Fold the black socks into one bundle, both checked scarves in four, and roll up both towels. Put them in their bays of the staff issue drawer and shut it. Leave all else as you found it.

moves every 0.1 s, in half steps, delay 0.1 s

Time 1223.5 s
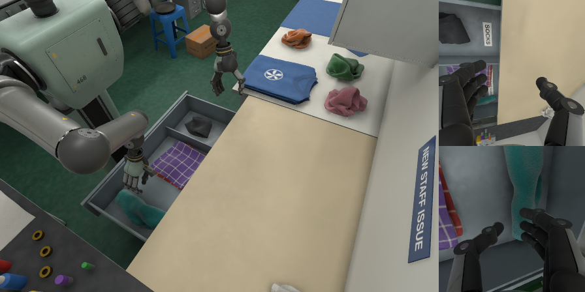C553 R410713358484594470456467417024t500478645i523520646m500520646r477521646e425600322 L505658435513594470588475459080t500549645i523452647m500452647r477452647e473578526

R488522513492500504500t500504500i500496500m500496500e518524539
R488522509493500502500t500504500i500496500m500496500r500496500e513524532
R490522507493500502500t500504500i500496500m500496500r500496500e510528530
R494522505495500504500t500504500i500496500m500496500e508522526
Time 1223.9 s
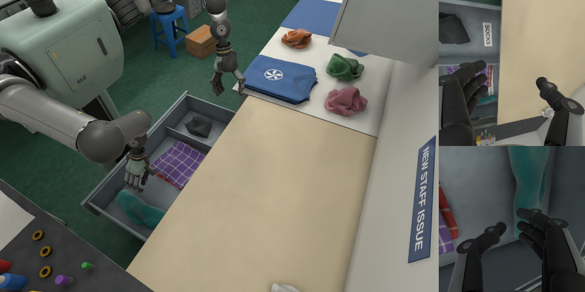C553 R408718361482592465456460419015t500482645i523516646m500516646r477517646e429604331 L505658435513594470588475459080t500549645i523452647m500452647r477452647e473578526

R496522502496500502500t500504500i500496500m500496500r500496500e504520518
R497522500t500504500i500496500m500495500r500496500
R497522500500500500500t500504500i500496500m500495500
R498520499t500504500i500496500m500495500r500496500
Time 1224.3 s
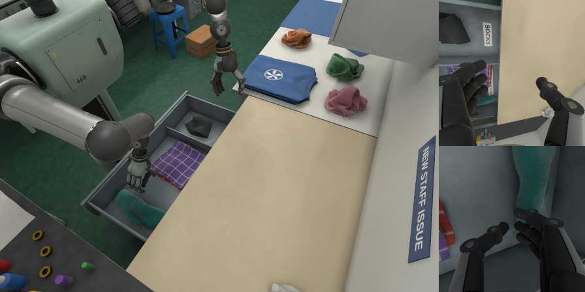C553 R408723361481591462457458420006t500487645i523511646m500511646r477513646e430609335 L505658435513594470588475459080t500549645i523452647m500452647r477452647e473578526

R498522499t500504500i500496500m500495500r500496500
R498522499t500504500i500496500m500495500r500496500
R497522500t500504500i500496500m500497500r500496500
R497522500t500504500r500496500
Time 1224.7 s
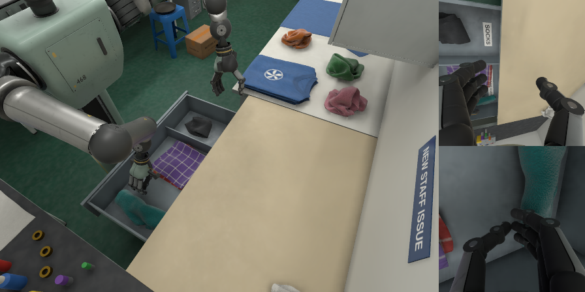C553 R408728361481591463457458420000t500490645i523507646m500506647r477509646e430612336 L505658435513594470588475459080t500549645i523452647m500452647r477452647e473578526

R498522499t500502500i500501500r500499500
R498520499t500503499i500499500m500496499r500499500
R497512500t500504499i500498500
Rt500504498
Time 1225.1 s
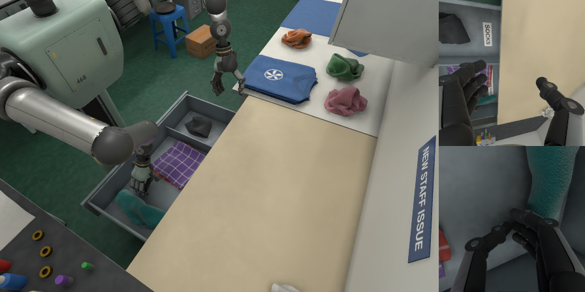C553 R408733361481591463457458420000t500492645i523506646m500506647r477506646e429616337 L505658435513594470588475459080t500549645i523452647m500452647r477452647e473578526

R498500499
Rm500496498
hold
R495498494r500499500
R491498488
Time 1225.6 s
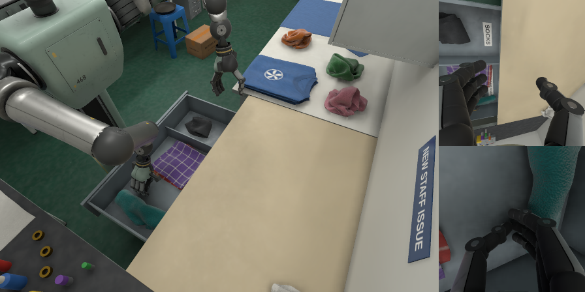C553 R408733361481591463457458420000t500492645i523503646m500506647r477506646e429617337 L505658435513594470588475459080t500549645i523452647m500452647r477452647e473578526

R491500486
R492500487
R492498487
R491498486
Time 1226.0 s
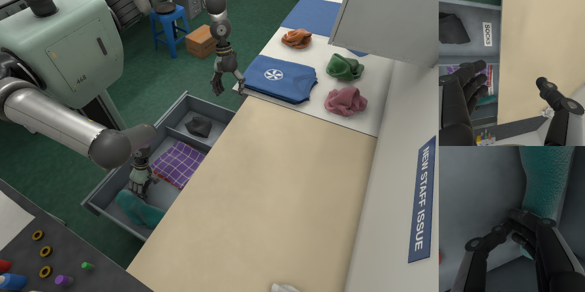C553 R406733358481591463457458420000t500492645i523503646m500506647r477505646e428616335 L505658435513594470588475459080t500549645i523452647m500452647r477452647e473578526

R491500486
R490500487t500507497i500497499m500493498r500498499
R491500488t500512494i500495497m500490496r500496497
R492500487t500513494r500495498
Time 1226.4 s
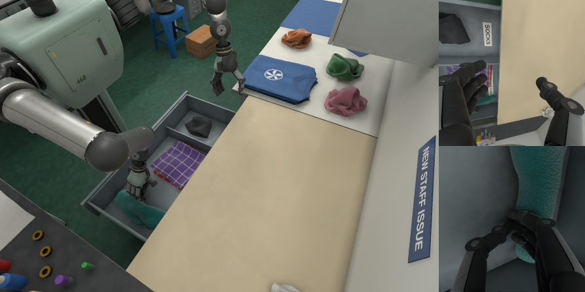C553 R405733355481591463457458420000t500493645i523502646m500506648r477504646e427616332 L505658435513594470588475459080t500549645i523452647m500452647r477452647e473578526

R491500486
R491498486m500489496
R491498486t500510495
R491500486
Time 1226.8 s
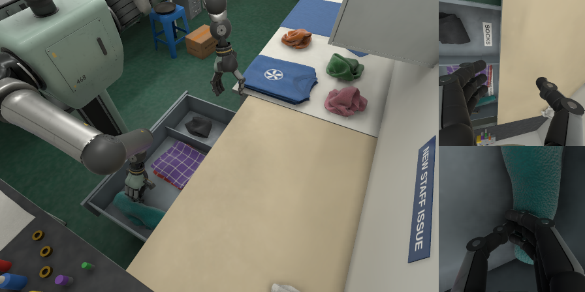C553 R403733353481591463457458420000t500496644i523499644m500508648r477500644e426615330 L505658435513594470588475459080t500549645i523452647m500452647r477452647e473578526

R491500486i500499500m500488495
R491500486e488508483
R491500486e484510475
R490498487e484510478
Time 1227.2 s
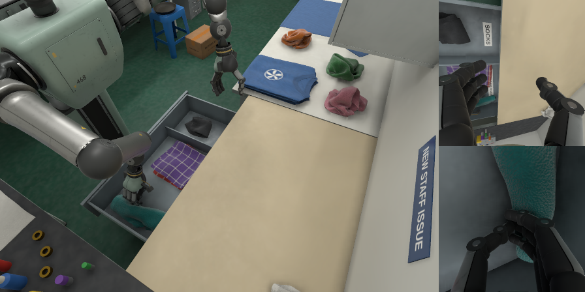C553 R402733350481591463457458420000t500496644i523498644m500508648r477500644e425615327 L505658436513594470588475459080t500549645i523452647m500452647r477452647e473578526

R491498486e488504483
R492500487e491500486
R492500487
R491500488
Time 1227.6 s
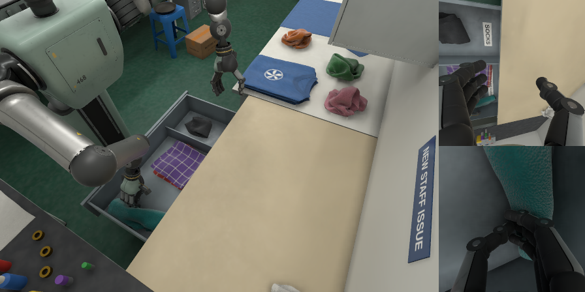C553 R400733347481591463457458420000t500496644i523498644m500508648r477500644e422617323 L505658435513594470588475459080t500549645i523452647m500452647r477452647e473578526

R493498492
hold
R498500499
hold
hold
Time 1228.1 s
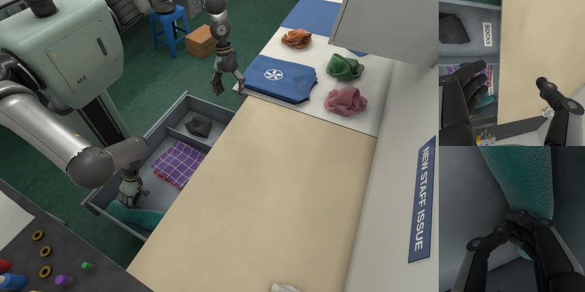C553 R399733345481591463457458420000t500496644i523498644m500508648r477500644e421616321 L505658435513594470588475459080t500549645i523452647m500452647r477452647e473578526

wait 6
R504498508
R511496516
R515496516
R516496515
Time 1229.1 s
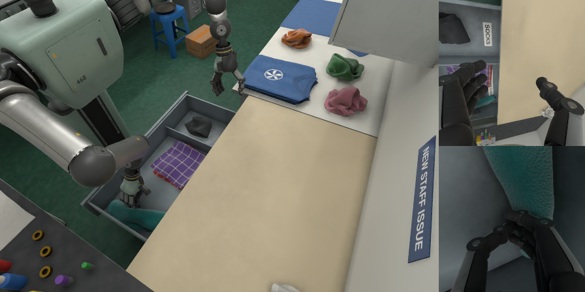C553 R401733347481591463457458420000t500496644i523498644m500508648r477500644e422616323 L505658435513594470588475459080t500549645i523452647m500452647r477452647e473578526

R516496512
R516496512
R516498509
R516498509
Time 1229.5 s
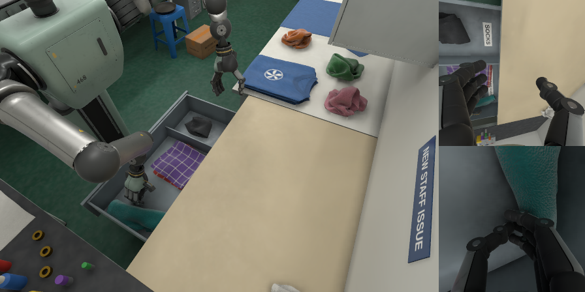C553 R405732350481591463457458420000t500496644i523498644m500508648r477500644e424616325 L505658435513594470588475459080t500549645i523452647m500452647r477452647e473578526

R517498508498500499500t500507497i500501501m500491496r500501501
R516498505t500500499i500505503m500495498r500505502
R518498503498500496500t500499500i500505502m500496498
R522498501
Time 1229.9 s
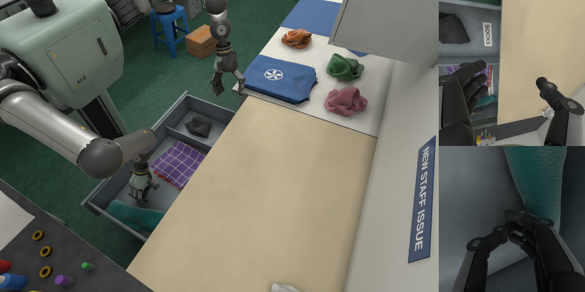C553 R409732352481591462457458420000t500495644i523499645m500508648r477501645e425616327 L505658435513594470588475459080t500549645i523452647m500452647r477452647e473578526

R523498500498498496500i500501500
R524498498498498496500t500502499
R525498496498498496500
R525498496498500496500
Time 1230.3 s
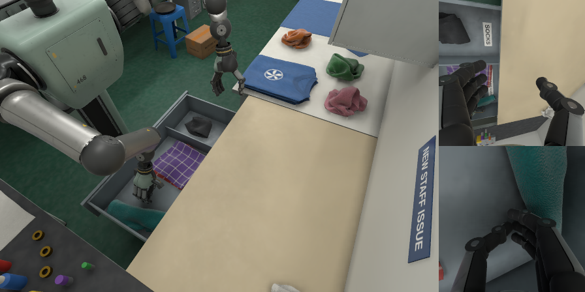C553 R414732352484591461456458421000t500493644i523502646m500507648r477505646e426615329 L505658435513594470588475459080t500549645i523452647m500452647r477452647e473578526

R524498495498500496500
R523498492498500496500
R522498491498498496500
R522498491498498496500
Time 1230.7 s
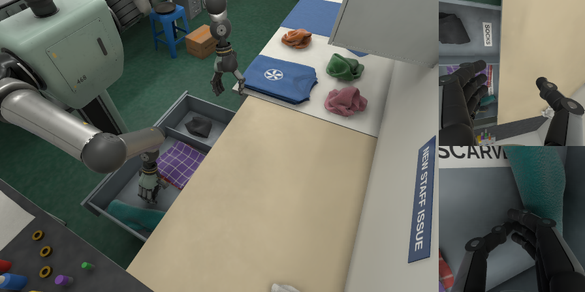C553 R420732351486590459455458421000t500493644i523502646m500507648r477505646e427614330 L505658435513594470588475459080t500549645i523452647m500452647r477452647e473578526

R521498488498498496500
R518500489499498494500
R518502486
R518502486498500496500
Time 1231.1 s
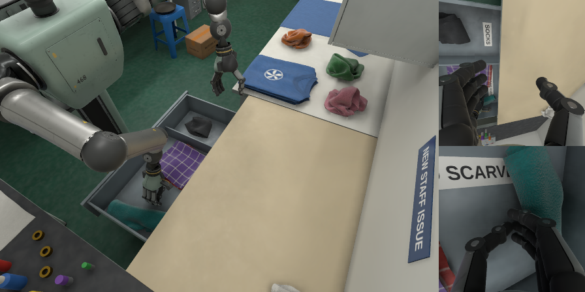C553 R425732349490590458455458421000t500493644i523502646m500507648r477505646e427613330 L505658435513594470588475459080t500549645i523452647m500452647r477452647e473578526

R518502486498500496500
R517502488498498496500
R510502490
hold
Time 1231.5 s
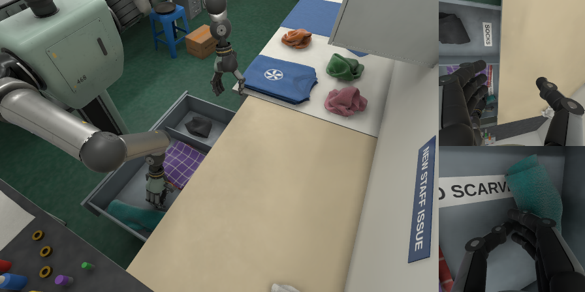C553 R429732346492590457455458421000t500493644i523502646m500507648r477505646e427612330 L505658435513594470588475459080t500549645i523452647m500452647r477452647e473578526

hold
hold
hold
R496498495
R493498490
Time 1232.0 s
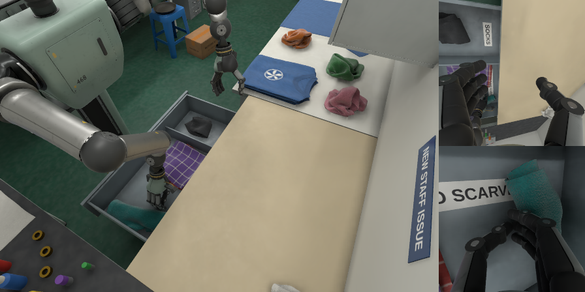C553 R430733345493590457455458421000t500493644i523502646m500507648r477505646e427612330 L505658435513594470588475459080t500549645i523452647m500452647r477452647e473578526

R491500486
R491500486
R491498486t500504498i500499500m500493498r500499500
R492498487t500509496i500497499m500491497r500497499
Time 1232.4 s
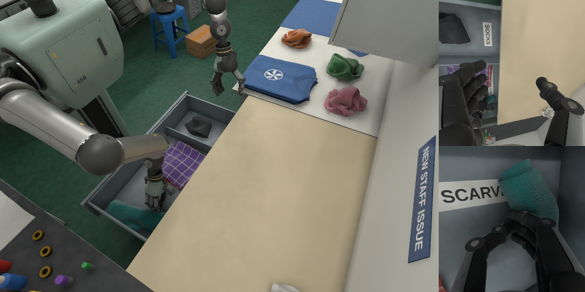C553 R428733342493590457455458421000t500493644i523502646m500507648r477505646e426612328 L505658435513594470588475459080t500549645i523452647m500452647r477452647e473578526

R492498487t500512494i500495498m500489496r500495498
R491500486
R491500486
R492498487t500510495m500488495e489504484
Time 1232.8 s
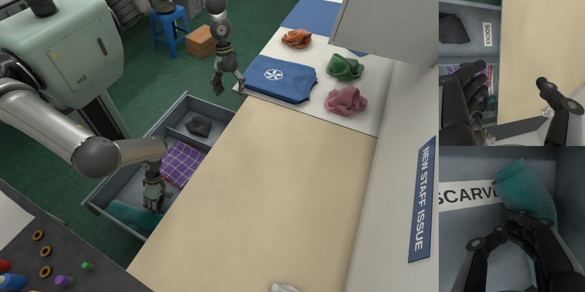C553 R427733340493590457455458421000t500495643i523498644m500507648r477501644e425611325 L505658435513594470588475459080t500549645i523452647m500452647r477452647e473578526

R494498485e486508479
R491500486e486506479
R491500486e489502484
R491498486e491500488
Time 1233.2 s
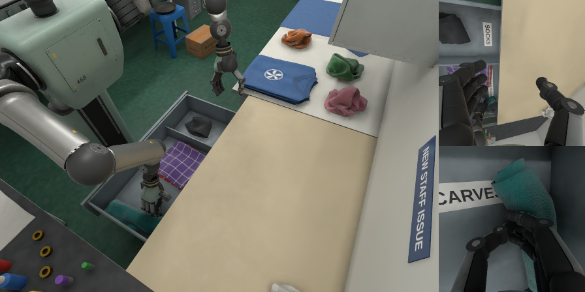C553 R426733337493590457455458421000t500496643i523498644m500507648r477500644e422612321 L505658435513594470588475459080t500549645i523452647m500452647r477452647e473578526

R490498487
R490500487
R491500486
R492498487
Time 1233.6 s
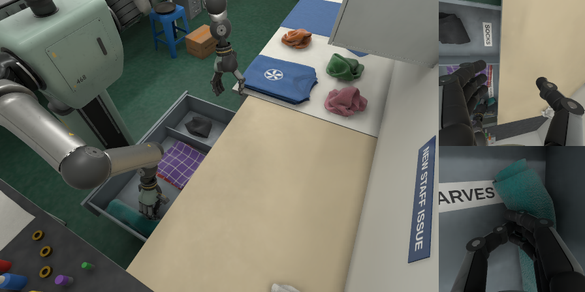C553 R424733334493590457455458421000t500496643i523498644m500507648r477500644e421612319 L505658435513594470588475459080t500549645i523452647m500452647r477452647e473578526

R492498487
R492498487
R494498491
hold
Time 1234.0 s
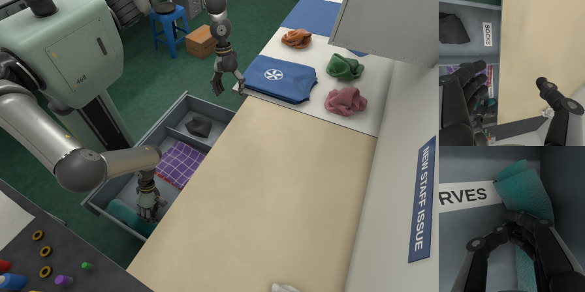C553 R423732331493590457455458421000t500496643i523497644m500507648r477500644e419611316 L505658435513594470588475459080t500549645i523452647m500452647r477452647e473578527

hold
hold
R504494518
R508488536
R505484539
